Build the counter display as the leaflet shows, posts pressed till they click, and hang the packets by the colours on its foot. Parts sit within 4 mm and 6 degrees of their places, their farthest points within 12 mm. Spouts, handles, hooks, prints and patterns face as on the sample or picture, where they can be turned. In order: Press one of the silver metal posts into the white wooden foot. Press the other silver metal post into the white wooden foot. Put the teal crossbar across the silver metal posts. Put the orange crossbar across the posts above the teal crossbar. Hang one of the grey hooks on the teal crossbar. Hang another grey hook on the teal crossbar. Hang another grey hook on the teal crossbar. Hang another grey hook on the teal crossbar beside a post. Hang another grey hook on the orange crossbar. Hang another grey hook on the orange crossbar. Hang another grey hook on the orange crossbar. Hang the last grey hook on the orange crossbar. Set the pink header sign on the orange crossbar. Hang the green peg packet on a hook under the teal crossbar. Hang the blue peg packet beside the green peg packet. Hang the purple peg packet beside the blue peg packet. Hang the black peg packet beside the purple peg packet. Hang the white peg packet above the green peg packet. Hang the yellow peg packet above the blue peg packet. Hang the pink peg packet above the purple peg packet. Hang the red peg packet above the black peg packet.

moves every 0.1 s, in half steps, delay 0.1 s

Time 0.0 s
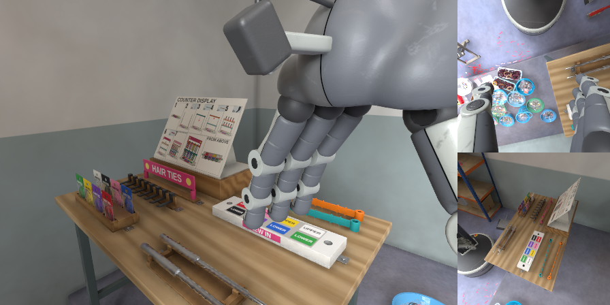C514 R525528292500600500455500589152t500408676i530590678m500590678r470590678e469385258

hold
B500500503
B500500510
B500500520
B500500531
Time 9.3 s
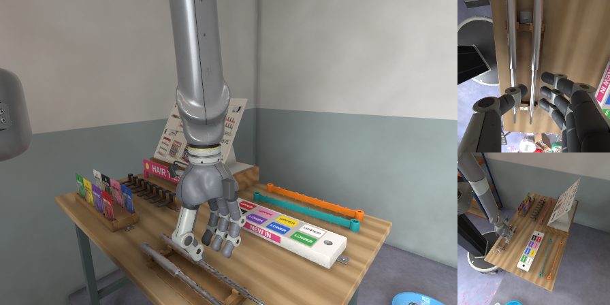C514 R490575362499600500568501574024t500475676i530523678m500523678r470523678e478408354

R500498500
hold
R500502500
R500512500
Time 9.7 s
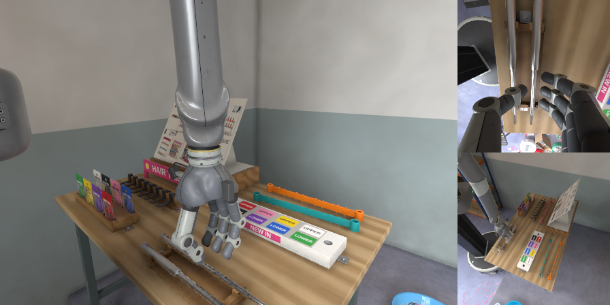C514 R490575362500600500567500574024t500475676i530523678m500523678r470523678e479408354

R500522500
R500530500
R500534500
R500532498
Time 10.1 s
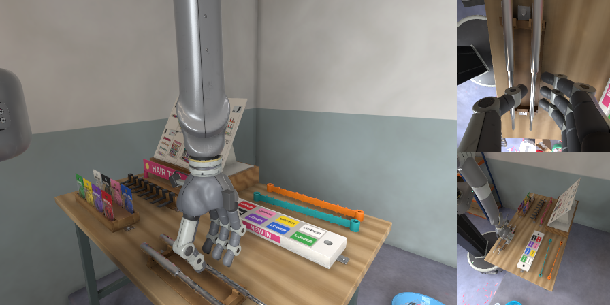C514 R490582362499600500567501574024t500475676i530523678m500523678r470523678e483414355

R502524498502502498500
R500512500
R500502500500500500500
hold
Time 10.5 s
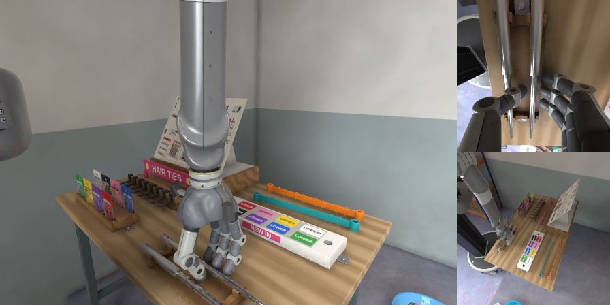C514 R491585362500600500568500574024t500475676i530523678m500523678r470523678e487417355

R498500500
Rt500504500i500496500m500496500r500496500
Rt500505500i500495500m500495500r500495500
R500500500t500505500i500495500m500495500r500495500
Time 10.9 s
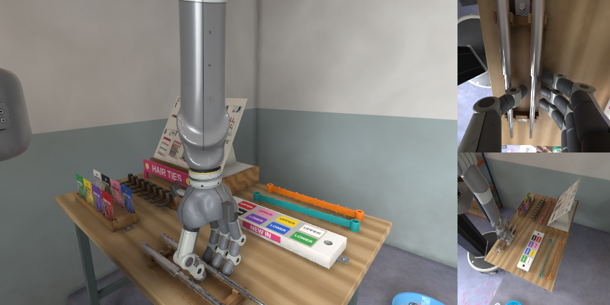C514 R490585362500600500568500574019t500477676i530520678m500520678r470520678e487417355

Rt500505500i500495500m500495500r500495500
Rt500505500i500495500m500495500r500495500
Rt500505500i500495500m500495500r500495500
Rt500501500i500499500m500495500r500495500
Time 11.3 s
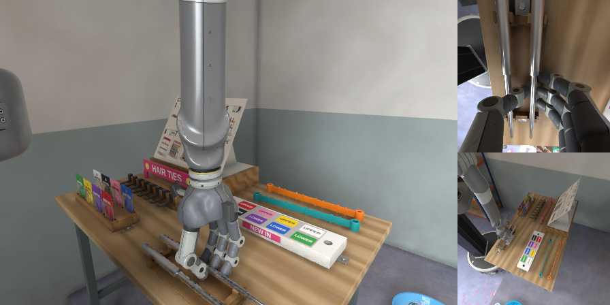C514 R490585362500600500568500574010t500482676i530516679m500515678r470515678e487417355

Rt500501500i500499500m500499500r500499500
Rt500517493i500491497m500493497r500493497
Rt500531483i500483493m500485493r500485493
R500498500t500541474i500477489m500478489r500478489
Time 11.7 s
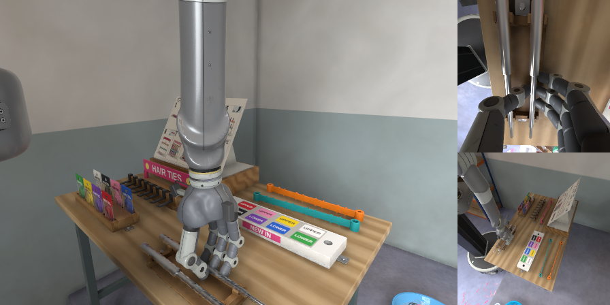C514 R490585362500600500568500574006t500484676i530515678m500513678r470514678e487417355

R500484500t500538475i500477489
R502466500500500498500t500538476i500476489m500478489r500477489
R512448499495500495500
R522438501491500491500
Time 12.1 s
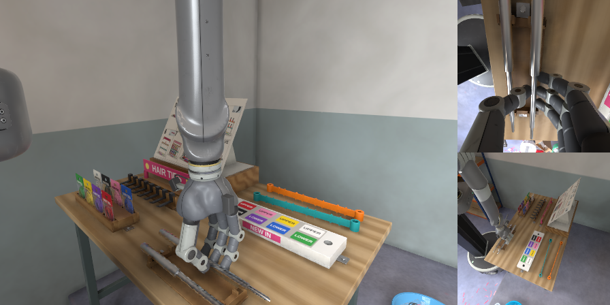C514 R492578361502600499568500574005t500485675i530514678m500513678r470513678e479411356

R530444504487502488500
R536456502484502486500e394490558
R540464505484502486500e405502553
R542462503482502484500e405510551
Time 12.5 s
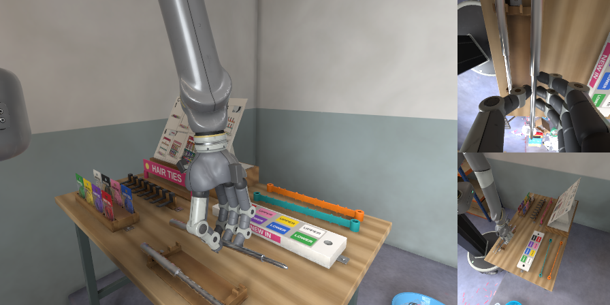C514 R499568362511599489569501573005t500485675i530514678m500513678r470513678e458406366

R550454504478502481500e403516549
R554448505475502477500e404526547
R558448507473504475500
R559448511471504474500
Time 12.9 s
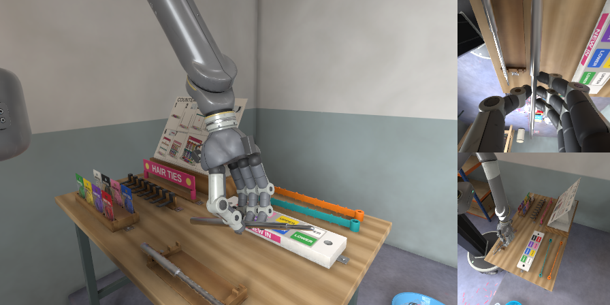C514 R511557362525592471571502571005t500485675i530514678m500513678r470513678e439411376

R559450515471502474500
R556454517471502472500
R554458517471502472500
R552460518473502475500
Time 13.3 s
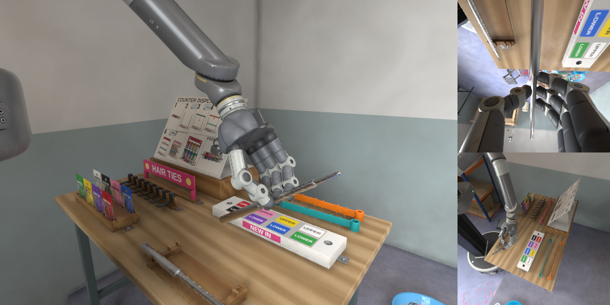C514 R524547365541578453573503568005t500485675i530514678m500513678r470513678e423427386

R550464522473502475500
R547468524473502475500
R545474524471504474500t500537477m500477489
R545478526473504475500
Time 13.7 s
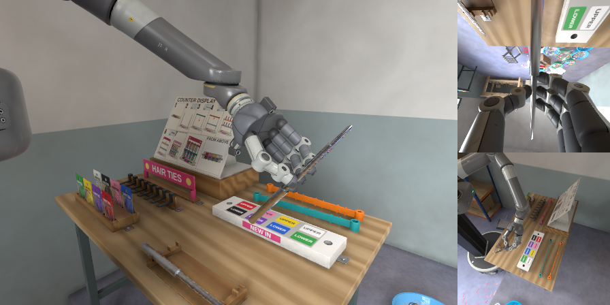C514 R534539369552558437576503565005t500485675i530514678m500513678r470513678e417446392

R547482526473502475500
R547486528473502475500
R545490530473502475500
R545494530473502476500
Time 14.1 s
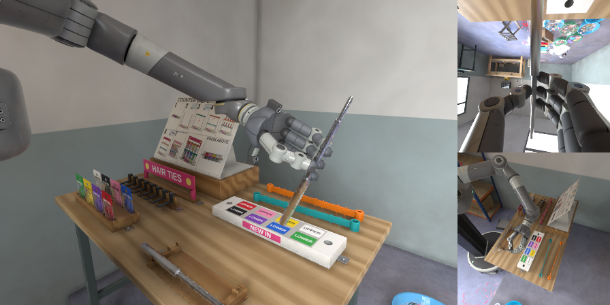C514 R545535376559533426578502563005t500485675i530514678m500513678r470513678e421468395

R543500529473502476500
R543506529473502475500
R541516529475502477500
R532526522480502481500
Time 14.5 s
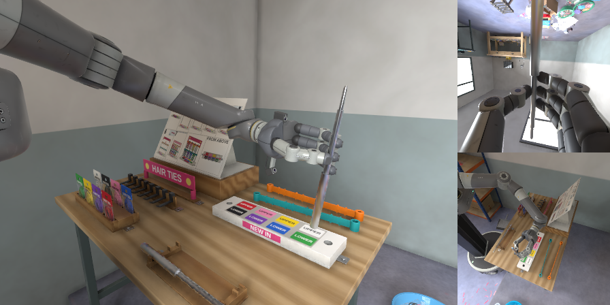C514 R554536382561507421579500561005t500485675i530514678m500513678r470513678e434490392

R517532510489500491500
R506526503
R500512500500500498500
hold
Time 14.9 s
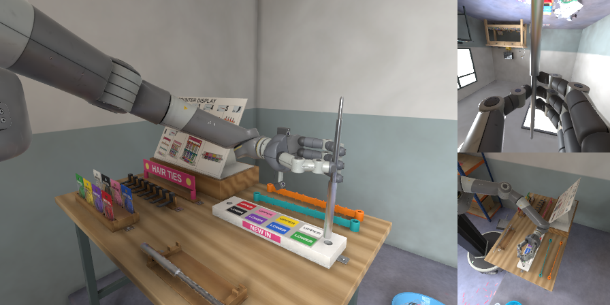C514 R556541384561500420580499561005t500485675i530514678m500513678r470514678e441498389

hold
hold
R500506500
R500514498
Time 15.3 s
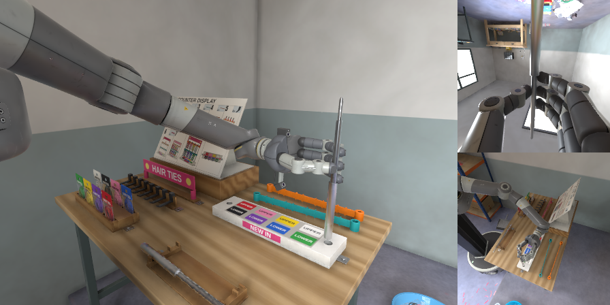C514 R556541384561500420580499561005t500485675i530514678m500513678r470514678e441498388

R499518496500498498500t500536478r500476488
R498518498
R500516500
R502514500
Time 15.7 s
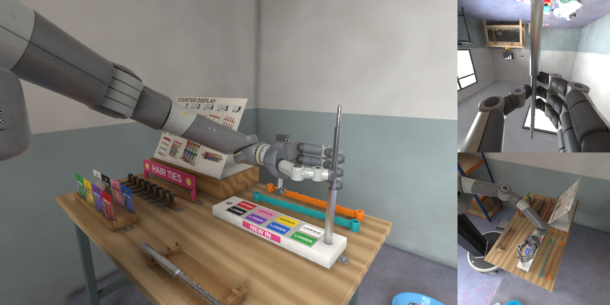C514 R556545383561499421579498561005t500485675i530514678m500513678r470513678e442500387

R500508500
R498502500
hold
hold
R500508500
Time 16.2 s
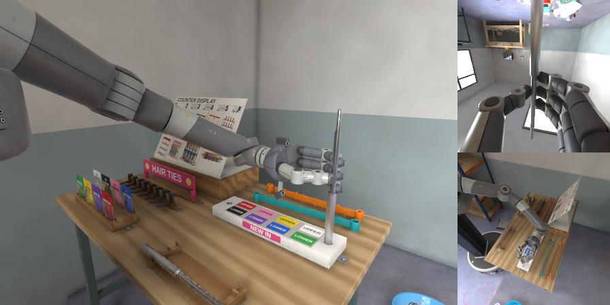C514 R556547383561500421579498561005t500485675i530514678m500513678r470513678e442501387

R500514500
R500516500
R500516500
R500514498
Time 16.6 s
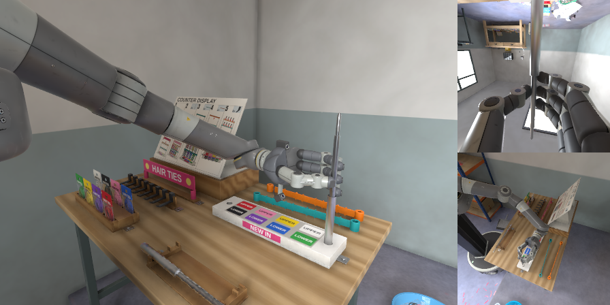C514 R556549383561499421579498561005t500485675i530514678m500513678r470514678e444503386

R500520498502502502500
R500522500
Rt500538476i500478489m500478489r500477489
R496514498
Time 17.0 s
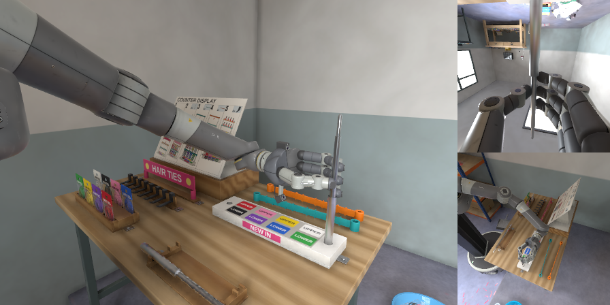C514 R556550383561499421579498561005t500485675i530514678m500513678r470514678e445503385

R496504498
R498498500
R498492502
hold
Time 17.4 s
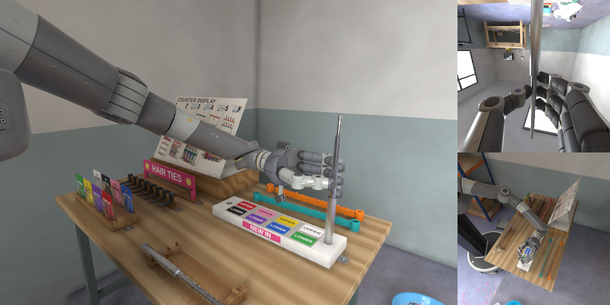C514 R556549383561500421579499561005t500485675i530514678m500513678r470514678e444502386

R498492500
hold
hold
Rt500520490i500488495m500488495r500488495
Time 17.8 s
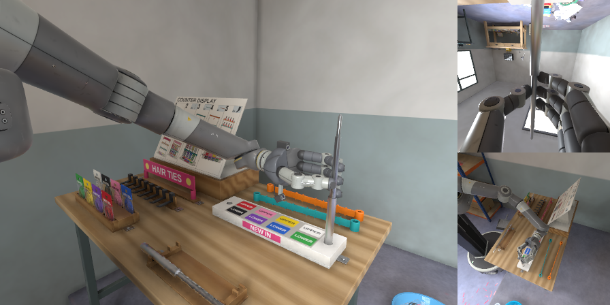C514 R556549383561500421579499561006t500485675i530515678m500514678r470514678e444502386

Rt500501500i500499500m500499500r500499500
Rt500499500i500501500m500501500r500501500
Rt500497500i500502500m500502500r500502500
R500496500t500497499i500504499m500503499r500503499
Rt500493500i500508500m500507500r500507500
Rt500493501i500506500m500507500r500507500
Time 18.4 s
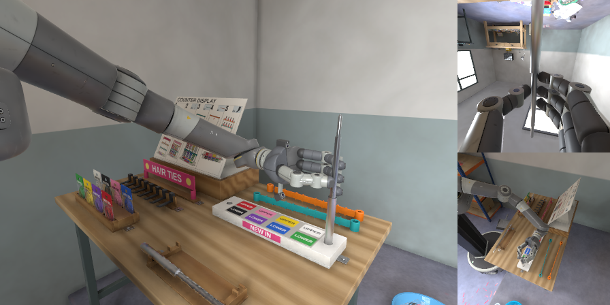C514 R556548383561500421579499561012t500482675i530518678m500517678r470517678e444502387

Rm500505500r500505500
hold
hold
R493500507
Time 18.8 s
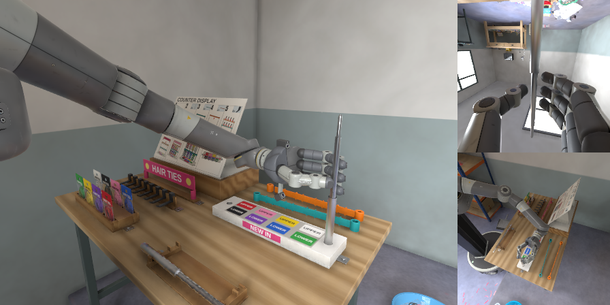C514 R556548383561500421579499561024t500476676i530523678m500523678r470523678e444502387

R483500520t500499500
R466502528504498502500
R446504530509498509500
R436502516516498516500e422454525
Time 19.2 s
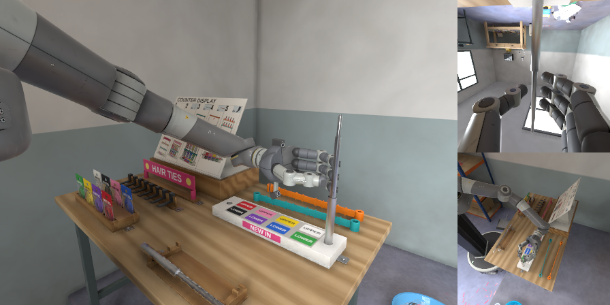C514 R551549388561503421579499561025t500475676i530523678m500523678r470523678e438499388

R438504492522498521500
R441508473525498523500
R440508464527498524500
R440508464529498526500
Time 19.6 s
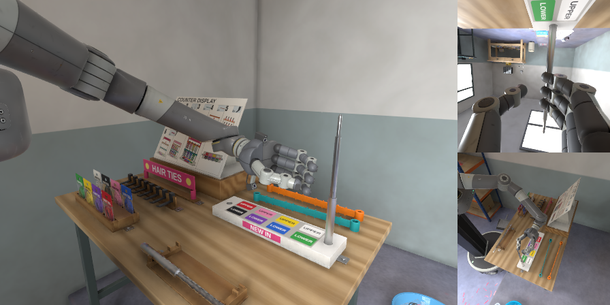C514 R537551385561525425578501563025t500475676i530523678m500523678r470523678e419483393

R440510464529498528500
R440510462527498525500
R440510462527496525500
R440508462527496525500
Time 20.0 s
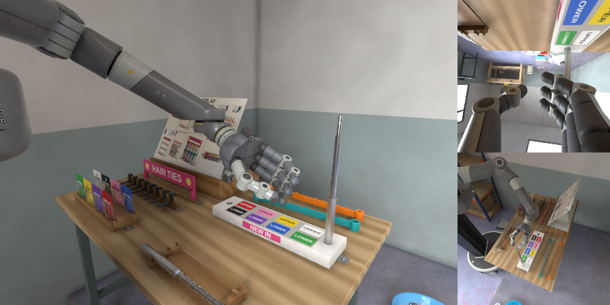C514 R525553378556548433576502565025t500475676i530523678m500523678r470523678e410466393

R440508462527498525500
R442510463527498527500
R442510463529498528500
R442510461529498528500
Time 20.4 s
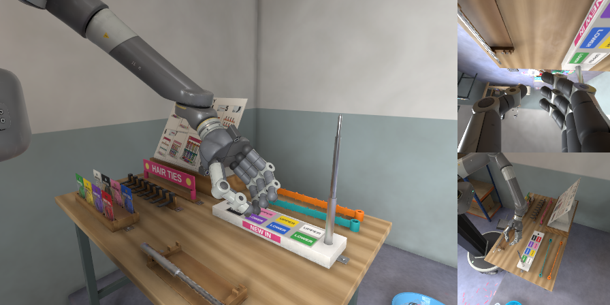C514 R510557370545574449573503568025t500475676i530523678m500523678r470523678e410435388

R442510461527498527500
R444510461527498525500
R444512463527498525500
R446512465525498525500
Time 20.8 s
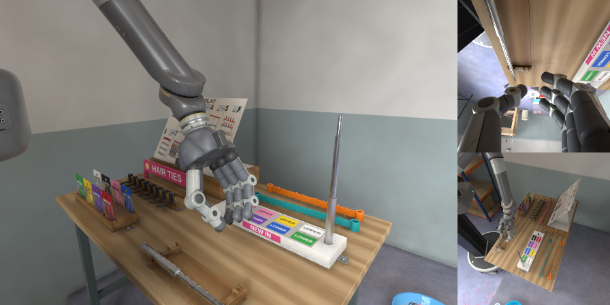C514 R497559361530590467571502570025t500475676i530523678m500523678r470523678e425412378

R455510470521498523500e598436443
R465510476518498518500
R470512478516498516500
R476518483514498516500
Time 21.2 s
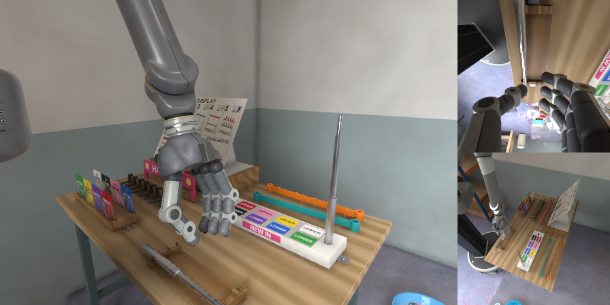C514 R487562356517597482569501572025t500475676i530523678m500523678r470523678e445401366

R484524486514498514500
R487528488512500514500
R487528488512500514500
R491538493512498514500
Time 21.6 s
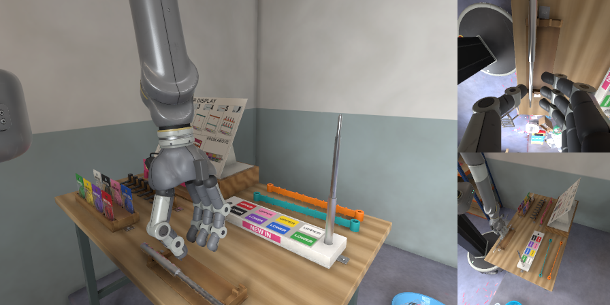C514 R483567353507599492568501573025t500475676i530523678m500523678r470523678e466401356

R499554496513498512500
R502560500509500509500
R500552500505500505500
R498542500
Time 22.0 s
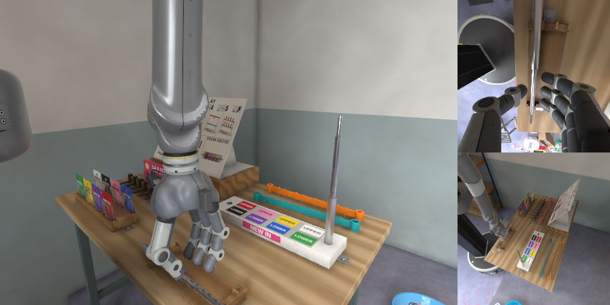C514 R482578353500600499567500574025t500475676i530523678m500523678r470523678e485412351

R498536500
R500524500
R500510500
hold
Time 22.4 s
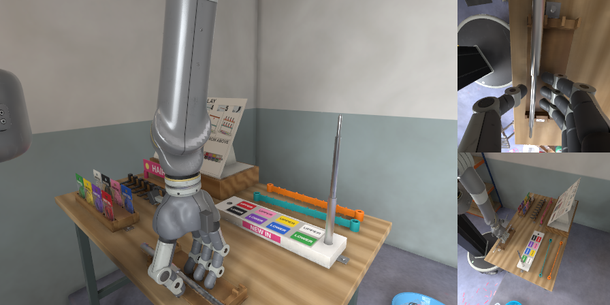C514 R482585353500600500567500574025t500475676i530523678m500523678r470523678e489417352

hold
Rt500502500i500498500m500499500r500498500
Rt500505500i500495500m500495500r500495500
Rt500505500i500495500
Rt500505500i500495500m500495500r500495500
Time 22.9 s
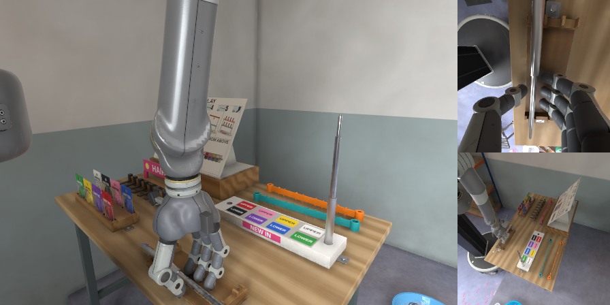C514 R482585353500600500567500574020t500477676i530520678m500521678r470521678e489417352

Rt500505500i500495500m500495500r500495500
Rt500505500i500495500m500495500r500495500
Rt500502500i500498500m500495500r500495500
Rt500499500i500500499m500495500r500495500
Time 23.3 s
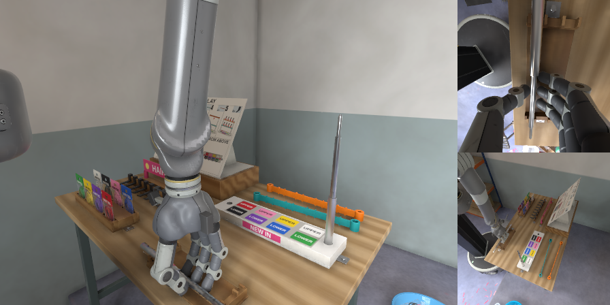C514 R482585353500600500567500574010t500482676i530516679m500515678r470515678e489417352

Rt500503499i500497499m500499500r500499500
Rt500520491i500489496m500492496r500492496
Rt500534481i500481492m500484492r500484492
Rt500540475i500476490m500479490r500479490
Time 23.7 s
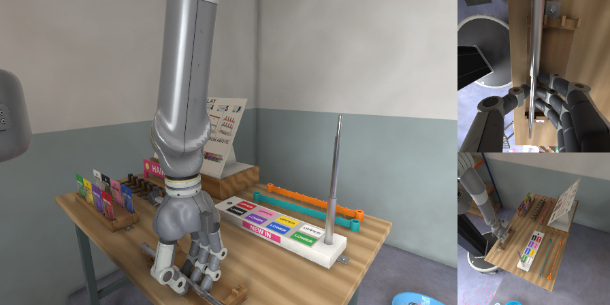C514 R482585353500600500567500574006t500484675i530515678m500513678r470513678e489417352

Rm500479490r500479490
R502488500t500537477i500477490
R502472500
R505452509497498496500i500477489r500478490
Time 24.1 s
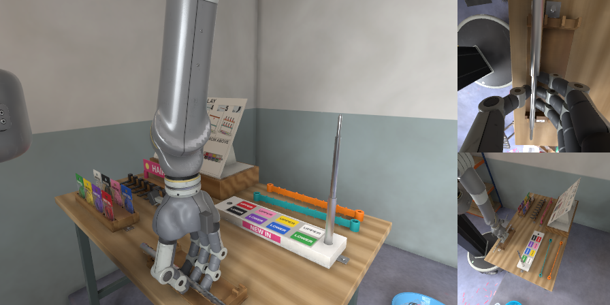C514 R482583353500600500567500574005t500485675i530514678m500513678r470513678e487414351

R510438519493498489500
R511442528492498487500
R513458528490498487500
R517470528490496487500
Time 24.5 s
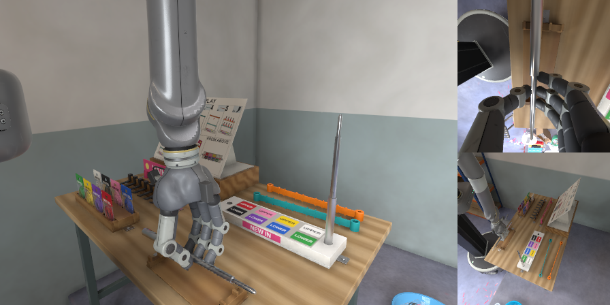C514 R484572356508600495566498575005t500485675i530514678m500513678r470513678e466404360

R515474528492496485500
R515472528492498485500
R514470530490498485500
R514470532490496483500e391514537
